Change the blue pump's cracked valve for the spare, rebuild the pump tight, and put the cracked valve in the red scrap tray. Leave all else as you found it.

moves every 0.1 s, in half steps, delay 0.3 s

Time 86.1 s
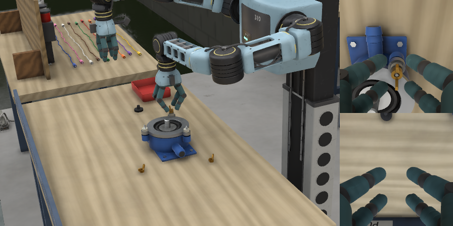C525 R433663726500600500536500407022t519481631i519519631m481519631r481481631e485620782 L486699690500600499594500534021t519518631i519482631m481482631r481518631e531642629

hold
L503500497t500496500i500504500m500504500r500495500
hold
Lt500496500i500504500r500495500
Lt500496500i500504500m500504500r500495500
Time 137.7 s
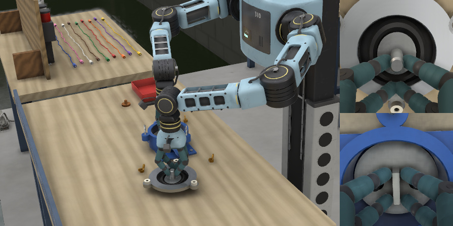C525 R484713670500600500466500594011t519486630i519513631m481514631r481487631e487641745 L488714612500600500401500515008t519513630i519488630m481495630r481504630e563646597

R476414560 L500392535
R461438597 L499404562
R450464623 L497424588
R442488640 L495452608
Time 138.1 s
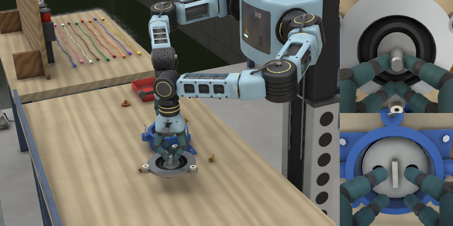C525 R483700672500600500466500594017t519483631i519517631m481517631r481483631e484634750 L488698613499600500401499515008t519513630i519488630m481495630r481504630e563640596

R439496646 L495476619
R439500646 L495490625
R441500645e521494618 L497496626e463504528
R441502645e529494612 L495498625e441508549
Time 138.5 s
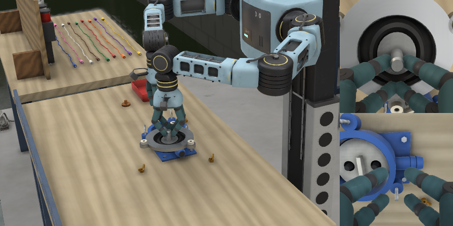C525 R476694688499600499466501594017t519483631i519517631m481517631r481483631e482632765 L487687625499600500401499515008t519513630i519488630m481495630r481504630e559638598

R442500646 L495498625e437506556
R441500645 L495496622
R442500643 L497498615
R445500638 L499500600
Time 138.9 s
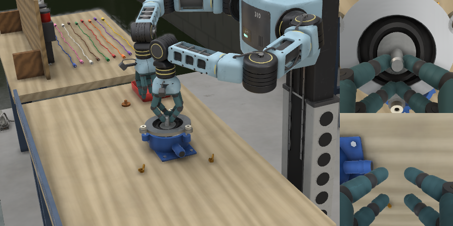C525 R464694715500600499466501594017t519483631i519517631m481517631r481483631e487631791 L486687649500600500401500515008t519513630i519488630m481495630r481504630e547639607

R449500630 L498508584
R454502616 L500518561
R459508599 L501528540
R471520574e516500524 L502528518
